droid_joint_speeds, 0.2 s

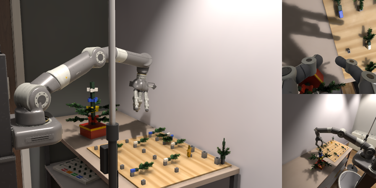R joints -24 62 -6 41 -26 106 91, 708 268 947, -19 -3 -98, -26 -96 8, 26, tips 0 -25 175, 30 125 157, 0 23 178, -30 125 157. Torso joints 738. Base. Camera -204 -1408 1436, 48 85 -21, 87 -49 1

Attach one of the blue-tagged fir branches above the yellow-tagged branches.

[0.09, 0.01, 0.03, 0.22, 0.05, -0.81, -0.22, 0.83, 0.000, 0.000, 0.000, 0.000, 0.000, 0.000, 0.000, 0.000, 0.000, 0.000, 0.000, 0.000, 0.000, 0.000, 0.000, 0.00]
